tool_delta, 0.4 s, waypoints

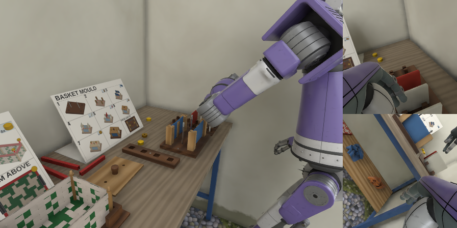R 603 534 876, -6 93 36, -96 -15 25, 96, tips 15 -12 123, 21 106 124, 4 106 125, -13 107 122. L 239 369 1048, 15 94 31, 90 0 -44, 19, tips 15 -30 124, 24 -64 125, 6 -64 125, -10 -40 66. Base. Camera 1303, 1 36 93, 100 -4 0

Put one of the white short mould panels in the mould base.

R500500500t500500500i500500500r500500500 L494500545500500500499t500500500i500501500r500500500 B500500500
